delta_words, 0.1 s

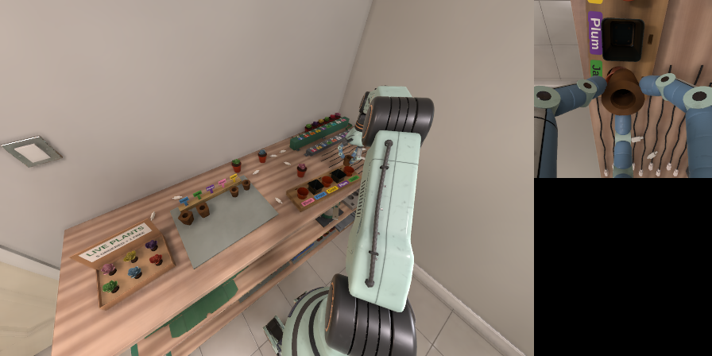R 383 531 641, -1 100 -1, -8 1 100, 37, tips 0 -26 147, 23 13 146, -23 13 146. Base. Head -33 46. Camera 1534, 0 72 69, 100 0 0

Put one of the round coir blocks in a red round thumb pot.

R right 28 down 8 away 14 tipaway 0 close 15t500504498i494496498m506496498 B500500500
